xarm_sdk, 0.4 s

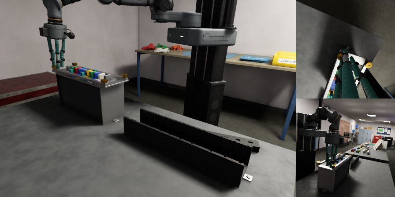R 749 -107 208, 8 -6 -99, 7 -100 7, 27. Base. Camera 667 968 408, -34 -87 -36, -93 36 2
arm.set_servo_cartesian([748.7, -106.9, 208.4, 176.3, -4.6, 4.5])
arm.set_gripper_position(182)
base.move(0.0, 0.0, 0.0)

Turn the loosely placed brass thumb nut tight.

arm.set_servo_cartesian([763.8, -97.0, 209.5, 183.2, -7.2, -48.2])
arm.set_gripper_position(140)
base.move(-0.2, 0.3, 0.1)
